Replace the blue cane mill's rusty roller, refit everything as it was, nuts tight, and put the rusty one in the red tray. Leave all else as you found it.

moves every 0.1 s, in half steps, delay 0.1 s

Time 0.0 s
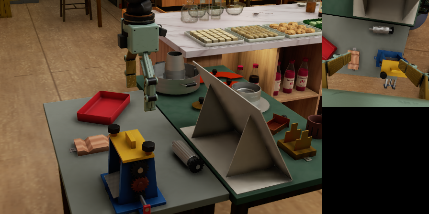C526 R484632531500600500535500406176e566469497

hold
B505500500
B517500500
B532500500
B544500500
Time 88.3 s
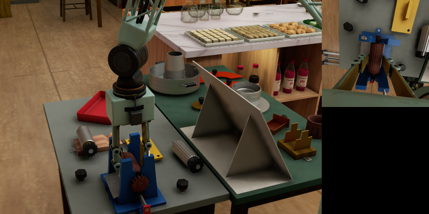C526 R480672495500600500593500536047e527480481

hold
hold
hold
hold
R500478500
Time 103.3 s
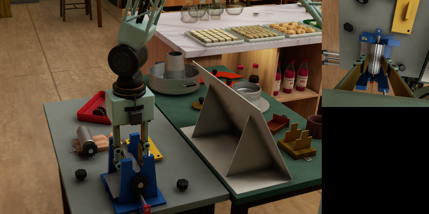C526 R480672496500600500593500536046e527480481

hold
hold
R500502500
hold
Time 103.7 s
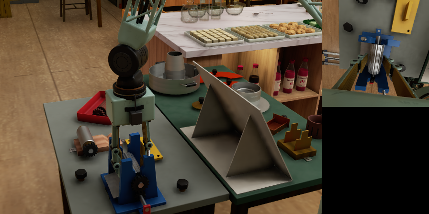C526 R480672496500600500593500536060e527480481

hold
R500476500
R500450500
R498422501
R495408506500500500506
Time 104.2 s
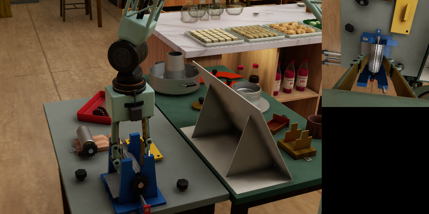C526 R480665496500600500593500536060e533474479

R489400516
R482402526
R471422539
R461444551
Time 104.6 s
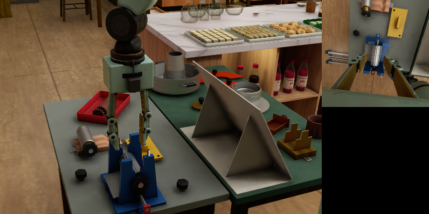C526 R476643501499600500593501536066e545465478

R450472567
R442498576
R440520580
R441536581
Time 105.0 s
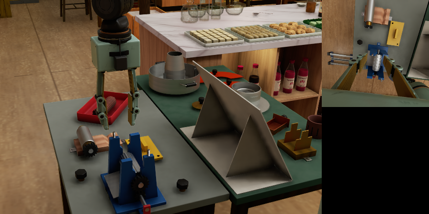C526 R466639514501600499593500536066e540470486

R442544580
R441548579
R443548577
R444550579
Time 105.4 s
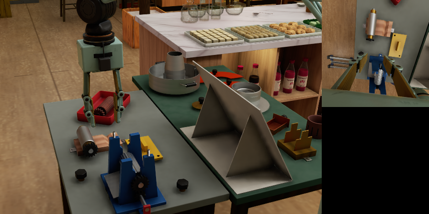C526 R454648530502600499593499536066e529484497

R443550577
R443550577
R444550576
R450552570
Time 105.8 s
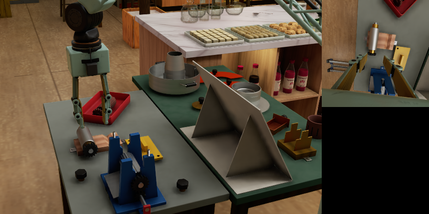C526 R440659548502600499593499536066e519499508

R461548554
R475538536
R488522517
hold
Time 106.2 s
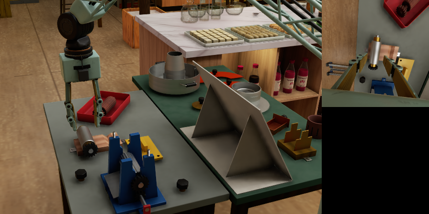C526 R435666556501600499593499536066e515509513

hold
hold
hold
hold
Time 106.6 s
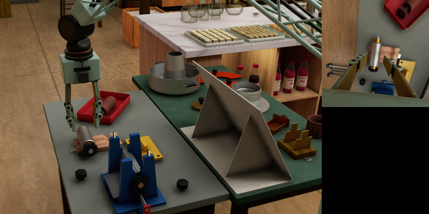C526 R434667556500600500593500536066e515508513

R498520501
R498542501
R498558501
R500554500
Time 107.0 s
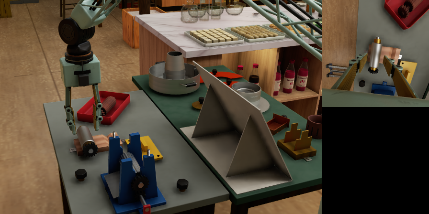C526 R434673556500600500593500536066e513513514

R500546500
R500536500
R502518499
hold
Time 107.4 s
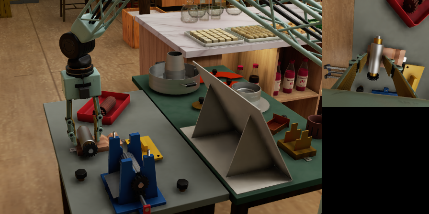C526 R434682556500600500593500536066e510517515

R500500500
R500500500500500500467
R500500500
hold
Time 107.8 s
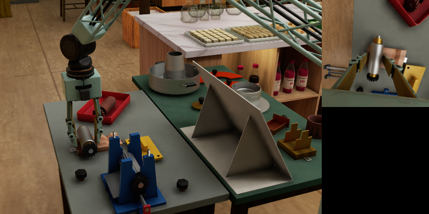C526 R434682556500600500593500536066e510517515

hold
hold
hold
hold
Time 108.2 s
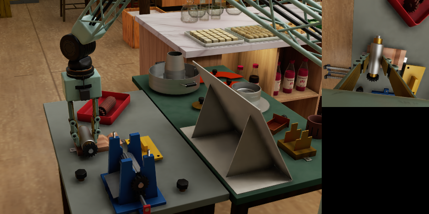C526 R434682556500600500593500536046e510517515

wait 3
R500478500
R502450499
R504414495
R506388488
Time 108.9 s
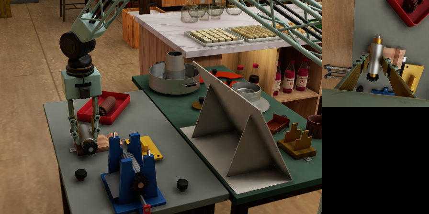C526 R435674556500600500593500536046e513511514

R515384476
R523390468
R532402456
R541410445
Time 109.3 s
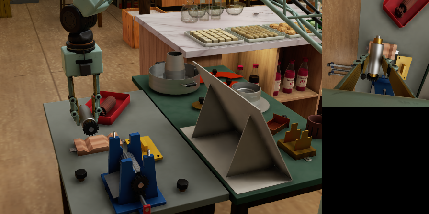C526 R438654551499600501593501536046e523494506

R548422434
R553434428
R559448421
R561458417
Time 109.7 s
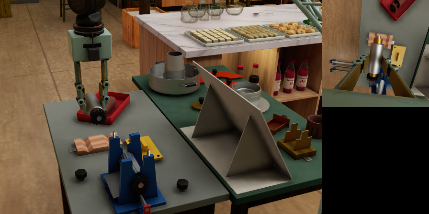C526 R449640536498600501593501536046e534478495

R562470416
R564476412
R564482412
R566486411
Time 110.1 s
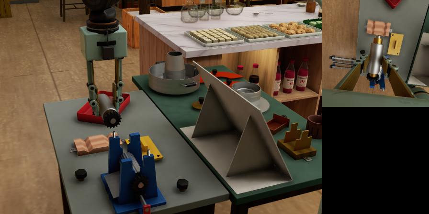C526 R464634516498600501593501536046e544467484

R566492414
R562502416
R551516432
R537528450
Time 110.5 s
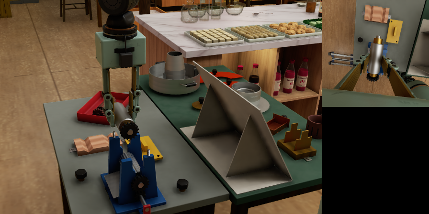C526 R476635501498600502593501536046e550461475

R520538473
R507540490
R500524500
hold
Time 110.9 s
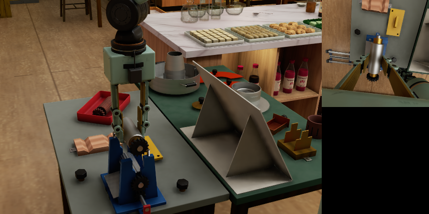C526 R479644495500600500593500536046e545464475

hold
hold
R502512499
R503528500
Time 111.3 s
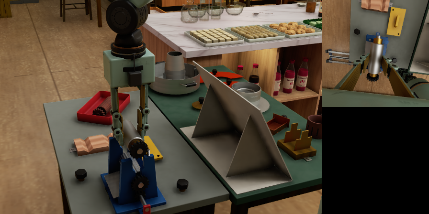C526 R479644496500600500593500536046e545464476

R501540502
R500536500
R500534500
R502530499
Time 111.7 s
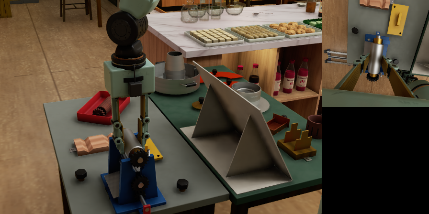C526 R480655496500600500593500536046e538469478

R502524499
R500516500
R500506500
hold
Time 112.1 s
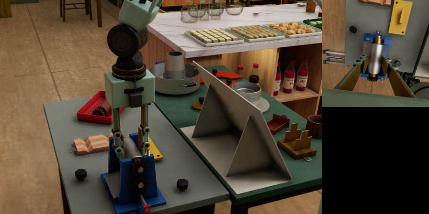C526 R480659496500600500593500536046e535472479

R500498500
hold
R500502500500500500514
hold
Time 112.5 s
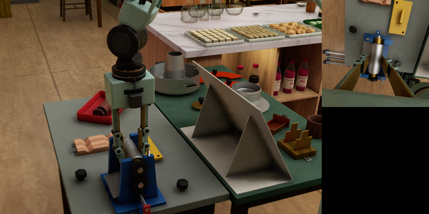C526 R480659496500600500593500536046e535472479

hold
hold
hold
hold
R500476500
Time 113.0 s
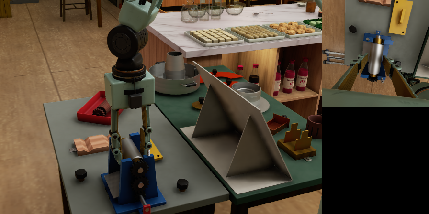C526 R480660496500600500593500536060e535472479

R501448502
R502422506
R501418512500500500474
R504432529
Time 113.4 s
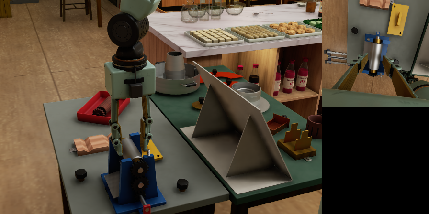C526 R480648497499600500593500536060e545464476

R507454550
R507484577
R509506593
R512528600
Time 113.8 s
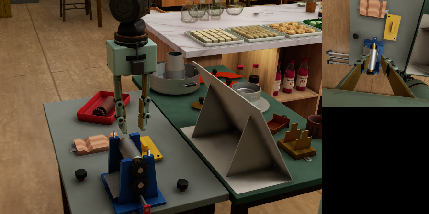C526 R481640511500600499593500536034e549463484

R510540600
R512548596
R510552594
R511558592
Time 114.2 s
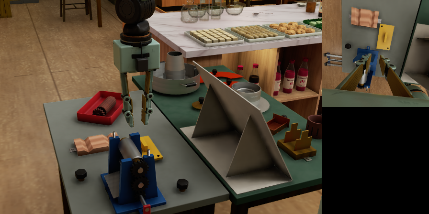C526 R483648530500600499593500536034e545471498

R510564587
R510572577
R508576564
R505568541
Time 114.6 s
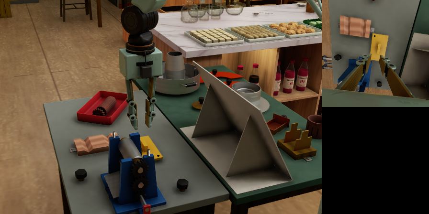C526 R485662547500600498593500536034e540482513

R503554518
R501530504
hold
hold
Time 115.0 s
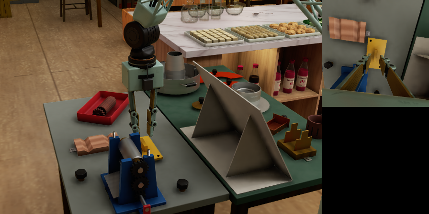C526 R485671551500600500593500536034e537487516

hold
R500516500
R502532499
R500542500
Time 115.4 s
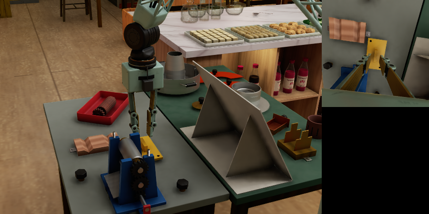C526 R485674551500600500593500536034e535488517

R500540500
R500532500
R500528500
R502516499
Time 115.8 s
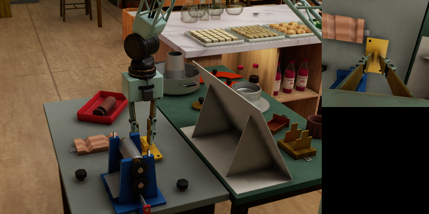C526 R485681551500600500593500536034e532494519

hold
R500498500
R498500501500500500466
hold
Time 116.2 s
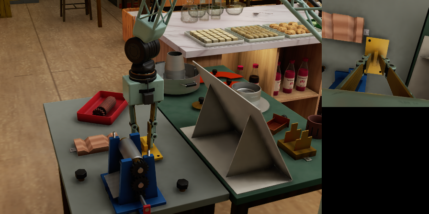C526 R486683551500600500593500536034e531494520

hold
hold
hold
hold
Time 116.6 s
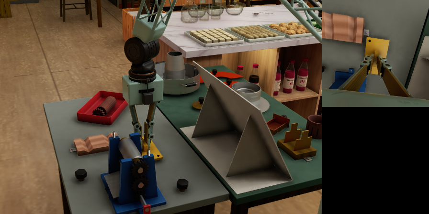C526 R485683551500600500593500536013e531494520

hold
hold
R500476500
R500448500
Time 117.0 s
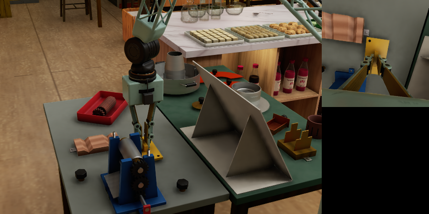C526 R486682551500600500593500536013e532493519

R502416499
R499400496
R500390490
R497388482
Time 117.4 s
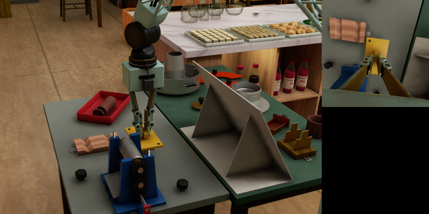C526 R486664550500600500593500536013e542480512

R494396472
R495398459
R493410440
R491426424
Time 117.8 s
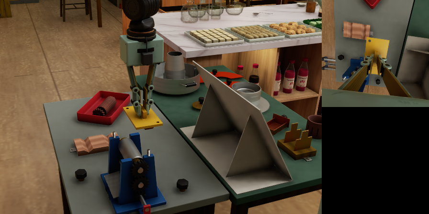C526 R485640542500600501593500536013e551467500

R486450408
R486472398
R486490391
R486500391
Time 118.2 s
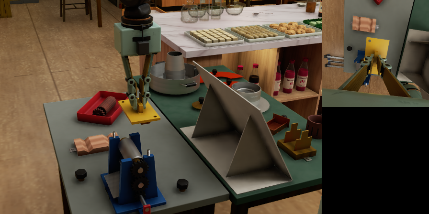C526 R482633524500600502593499536013e554461486

R487506392
R486510398
R490512420
R492516446
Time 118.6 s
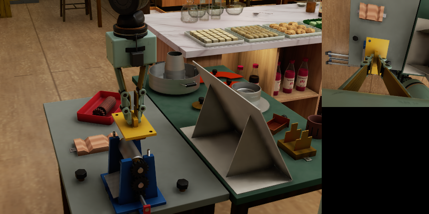C526 R480635502500600502593499536013e551460475

R497510472
hold
hold
R501500502
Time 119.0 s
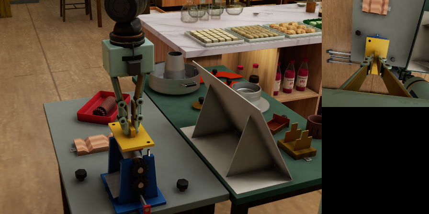C526 R479637497500600500593500536013e550461474

hold
hold
R500510500
R500522500
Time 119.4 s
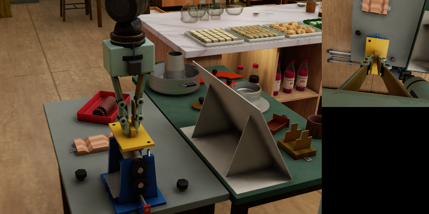C526 R479637497500600500593500536013e550461475

R500530500
R500528500
R500526500
R500522500
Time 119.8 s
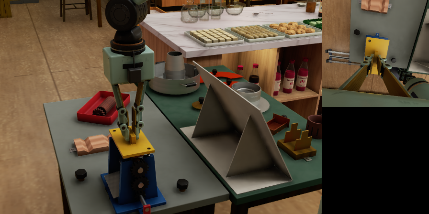C526 R479644497500600500593500536013e545464476

R500512500
R500502500
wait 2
R500502500500500500514
hold
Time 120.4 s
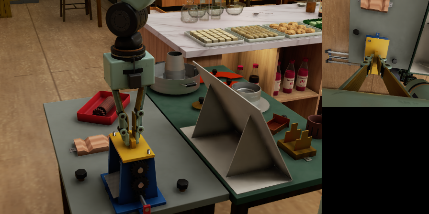C526 R479646497500600500593500536013e544465476

hold
hold
hold
R500500500
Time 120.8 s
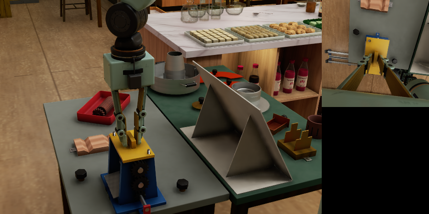C526 R479646497500600500593500536027e544465476

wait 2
R500476500
R502454499500500500525
R512446499
R521460502
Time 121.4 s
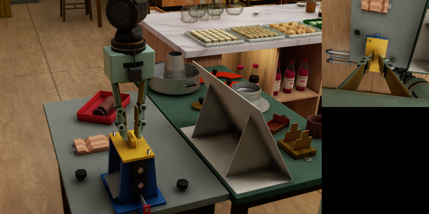C526 R481638497500600500593500536035e550461475

R548480501
R573498501
R593516501500492500500
R597530503500484500500
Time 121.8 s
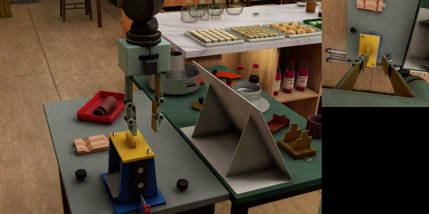C526 R497638497499600500592501540052e558456475

R594548502500478497500
R584562502499472496500
R568578501500470497500
R554588502500470497500
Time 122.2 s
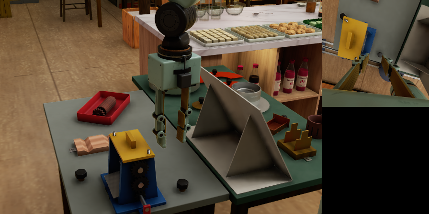C526 R512650498499600500583501555052e557458480

R536596501500474497500
R523594500500480497500
R512576499500488497500
R504554499502496499500
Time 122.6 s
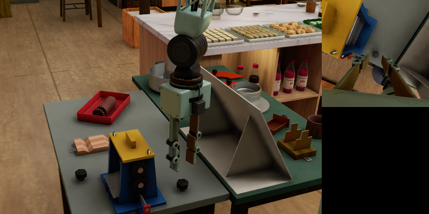C526 R518670498500600499574500567052e541470488

R500526500
R500508500
hold
hold
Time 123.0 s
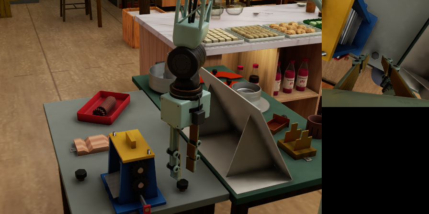C526 R518673498500600500574500567052e538473489

R499516498
R499530498
R500540500
R501538502
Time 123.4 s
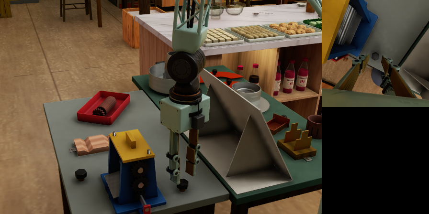C526 R518678498500600500574500567052e533477491

R502534499
R500528500
R502514499
hold
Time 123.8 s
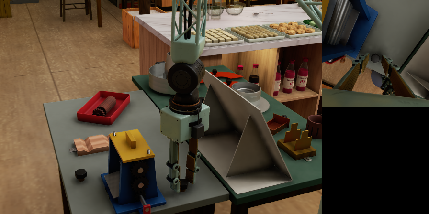C526 R518684498500600500574500567052e529482493

hold
R500500500500500500469
hold
hold
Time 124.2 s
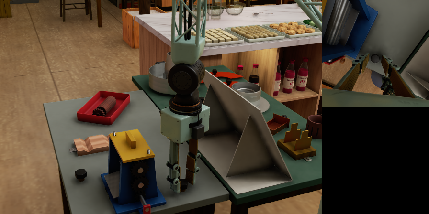C526 R518684498500600500574500567035e529482493

hold
hold
hold
hold
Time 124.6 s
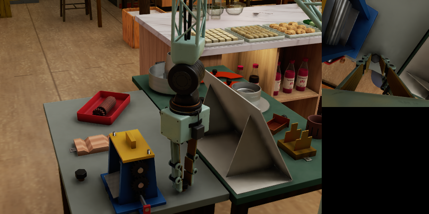C526 R518684498500600500574500567034e529482493

hold
R500474500
R497444500
R498414497
R492400496
